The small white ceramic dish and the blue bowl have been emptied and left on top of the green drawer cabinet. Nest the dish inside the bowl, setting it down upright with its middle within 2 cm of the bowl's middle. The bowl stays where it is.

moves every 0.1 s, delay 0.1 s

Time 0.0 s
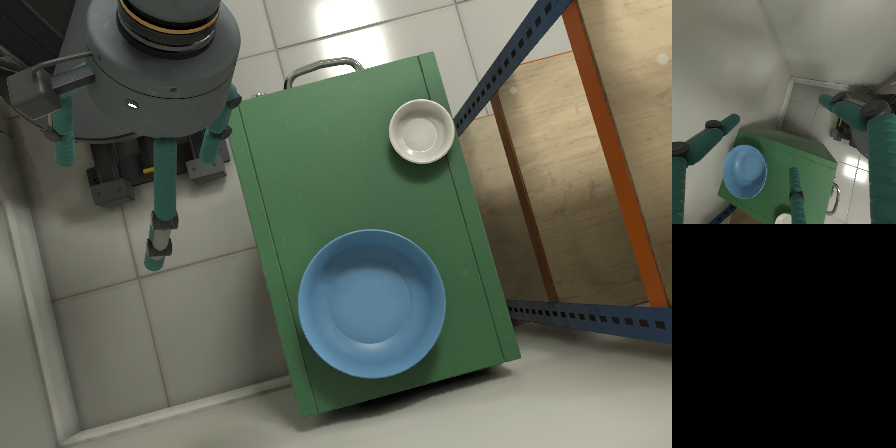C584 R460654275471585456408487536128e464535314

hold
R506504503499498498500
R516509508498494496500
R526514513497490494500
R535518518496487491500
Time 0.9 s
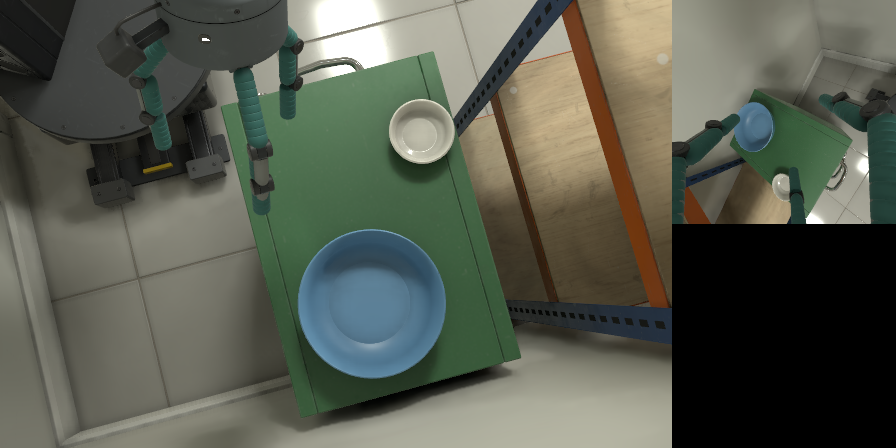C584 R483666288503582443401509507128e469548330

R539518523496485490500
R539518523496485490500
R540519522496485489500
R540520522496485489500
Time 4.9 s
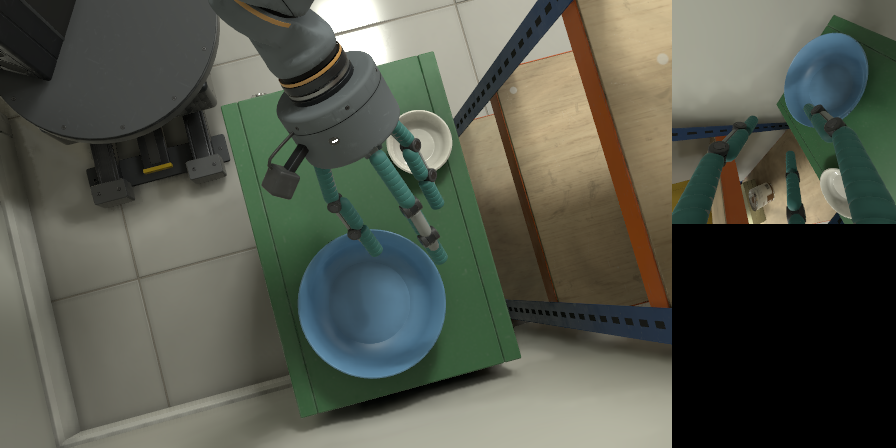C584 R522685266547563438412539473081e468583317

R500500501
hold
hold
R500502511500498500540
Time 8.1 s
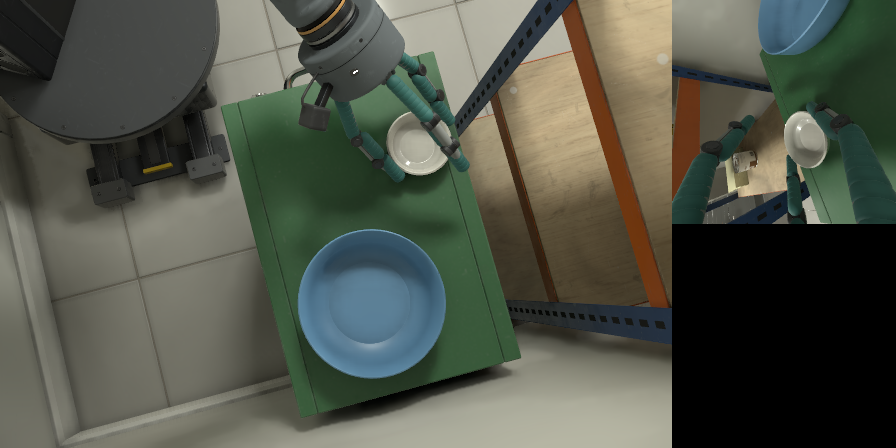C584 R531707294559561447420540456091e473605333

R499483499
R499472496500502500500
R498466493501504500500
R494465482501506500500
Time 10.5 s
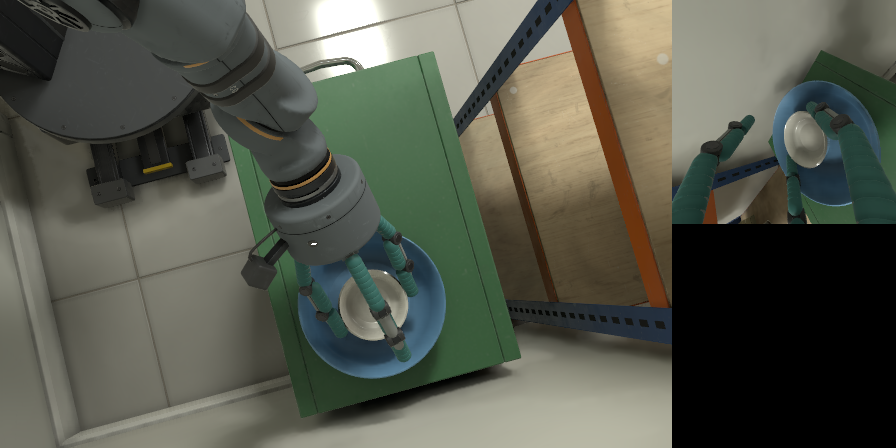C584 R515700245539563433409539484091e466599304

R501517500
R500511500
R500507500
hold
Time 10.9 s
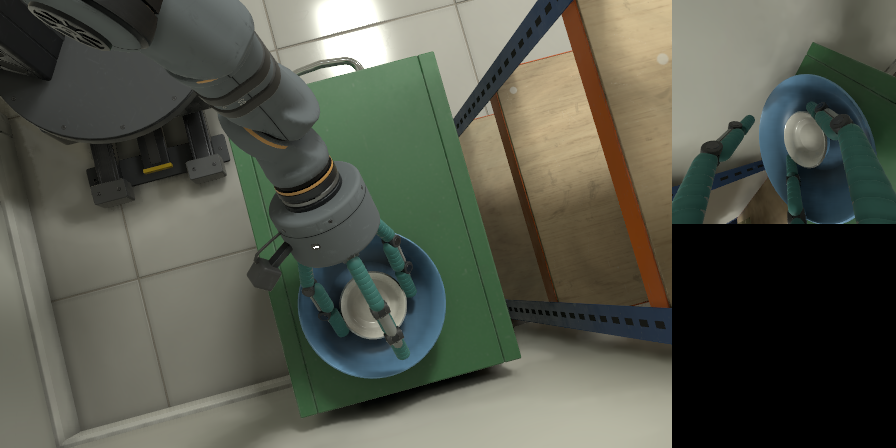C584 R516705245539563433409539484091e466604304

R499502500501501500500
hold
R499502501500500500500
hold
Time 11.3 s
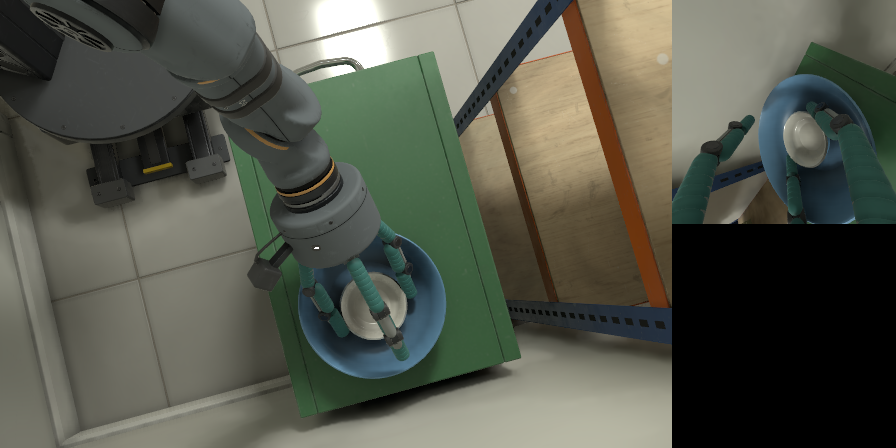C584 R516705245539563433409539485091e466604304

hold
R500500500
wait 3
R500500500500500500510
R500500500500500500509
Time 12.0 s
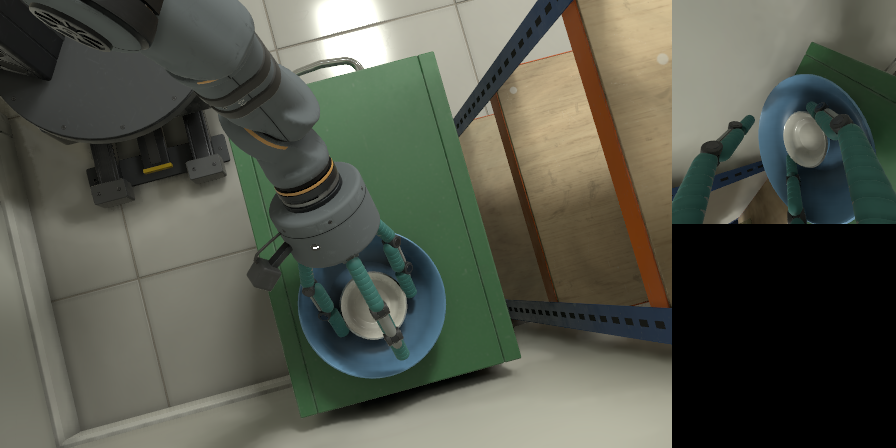C584 R516705245539563433409539484091e466604304

hold
hold
hold
R499496501
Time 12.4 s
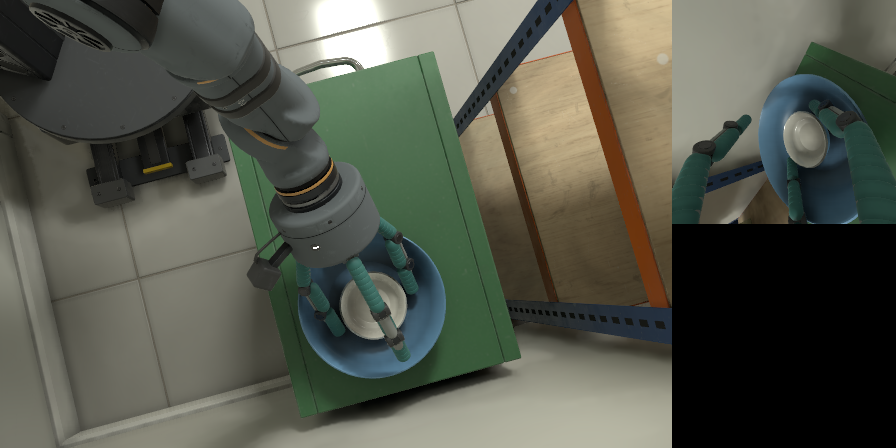C584 R516705245539563433409539484100e466604304

R498490503
R496481506
R495474510500500500504
R492468514
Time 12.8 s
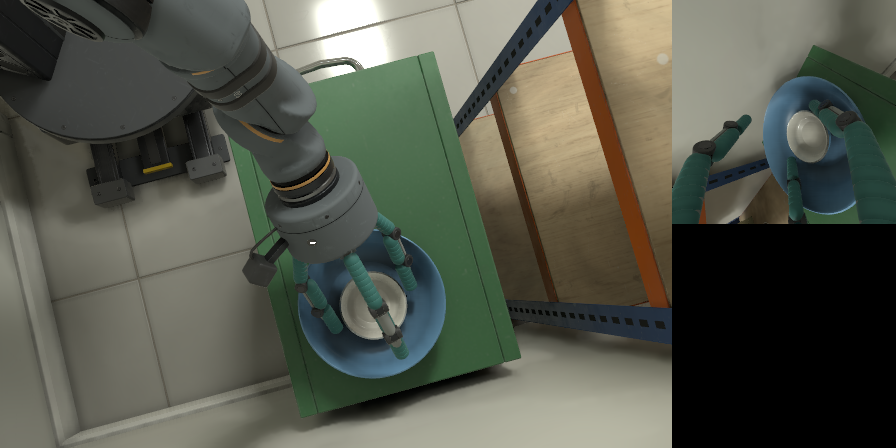C584 R514699247539563433409539484100e465596305

R490466518500500500528
R488466520
R488467522
R489473521
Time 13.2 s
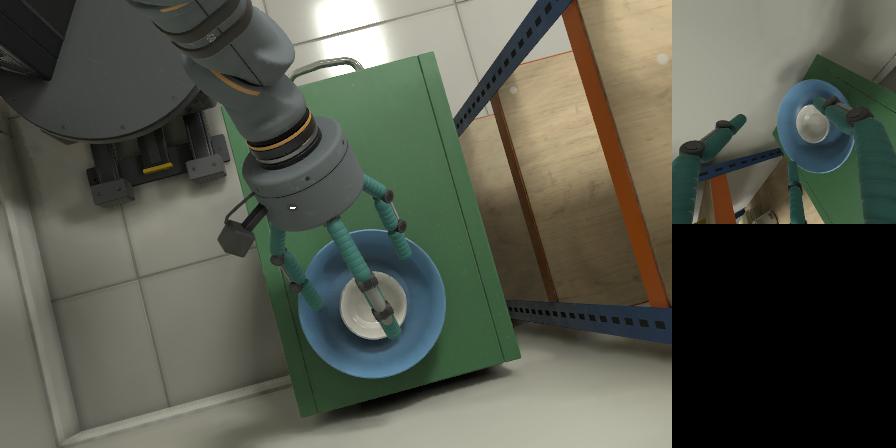C584 R509683256539563433410539484125e463580311

R491480517
R494489510
hold
hold
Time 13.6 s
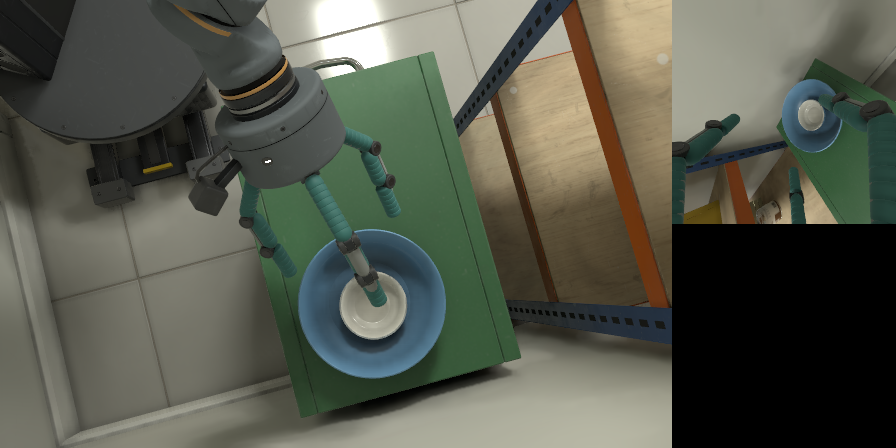C584 R506677261539563433409539484128e462574315

hold
hold
hold
hold
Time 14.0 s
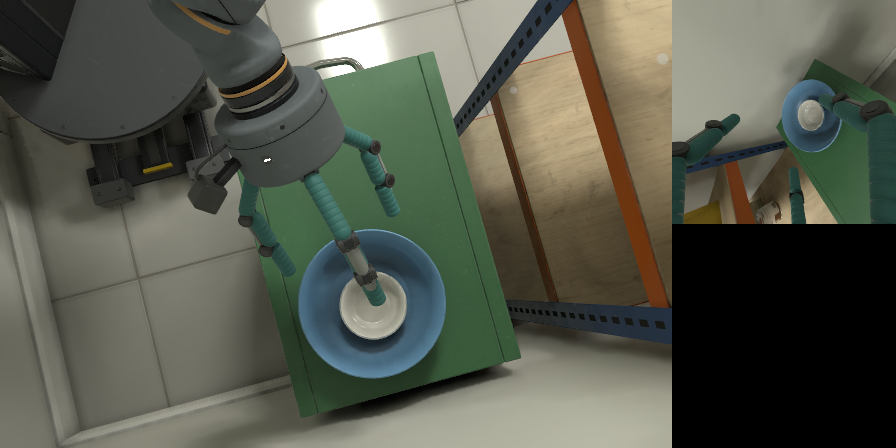C584 R506677261539563433409539484128e462574315

hold
hold
hold
hold
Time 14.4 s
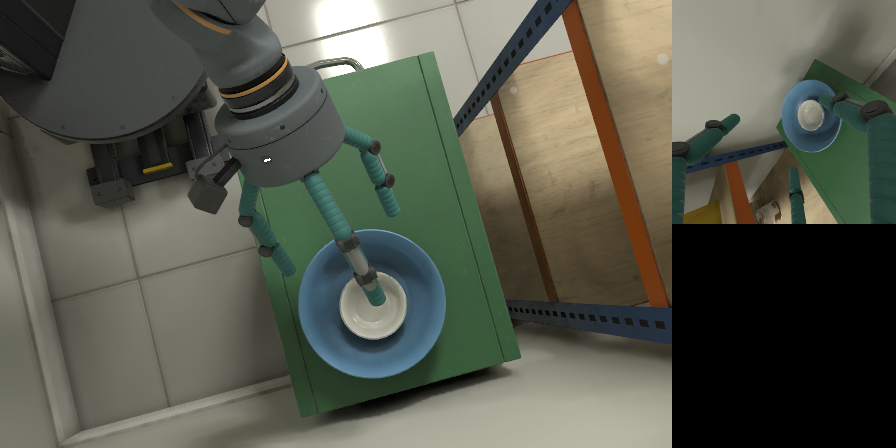C584 R506677261539563433409539484128e462574315

hold
hold
hold
hold
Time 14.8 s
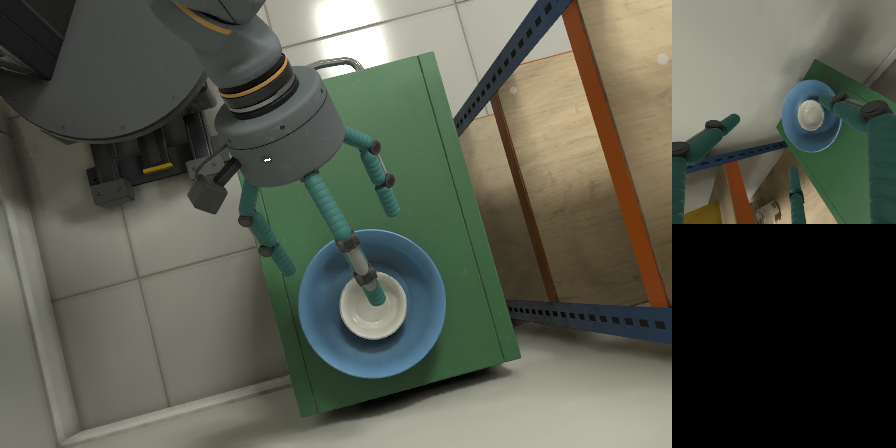C584 R506677261539563433409539484128e462574315

done
